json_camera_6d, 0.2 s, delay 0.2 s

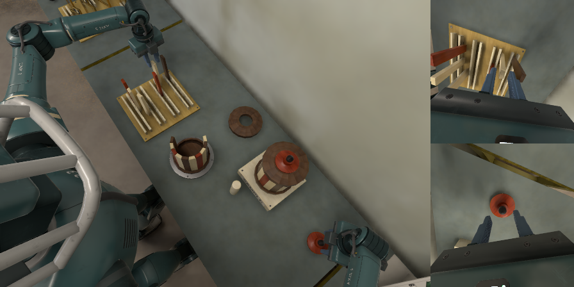R 352 313 741, -2 38 93, -36 86 -36, 47. L -240 -317 905, -2 38 93, 76 -60 26, 26. Base. Camera 871, 2 -38 -93
{"right": {"position": [0.352, 0.313, 0.741], "rotation": [0.931, 0.345, -0.116, -0.364, 0.860, -0.358], "gripper": 0.047}, "left": {"position": [-0.240, -0.317, 0.905], "rotation": [-0.651, -0.707, 0.276, 0.759, -0.598, 0.258], "gripper": 0.026}, "base": [0.000, 0.000, 0.000]}

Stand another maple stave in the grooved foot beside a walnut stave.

{"right": {"position": [0.352, 0.313, 0.741], "rotation": [0.931, 0.345, -0.116, -0.364, 0.860, -0.358], "gripper": 0.047}, "left": {"position": [-0.241, -0.312, 0.916], "rotation": [-0.651, -0.707, 0.276, 0.759, -0.598, 0.257], "gripper": 0.000}, "base": [0.000, 0.000, 0.000]}
